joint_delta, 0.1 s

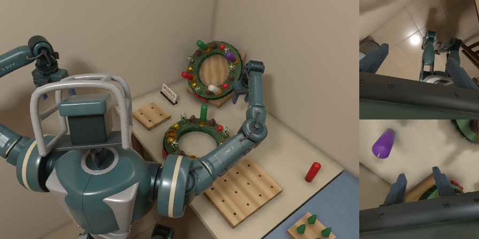R joints 98 45 -79 49 -92 93 -20, 616 -410 942, 21 10 -97, -43 90 0, 50. L joints -4 125 40 113 -43 102 -137, 303 285 1084, 0 0 -100, 0 -100 0, 110. Torso joints 253. Base. Camera -386 -292 1716, 72 12 -68, 18 -98 2

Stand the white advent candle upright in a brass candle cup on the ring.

R501502500507500501504500 L503496499502499502500500 B508490500
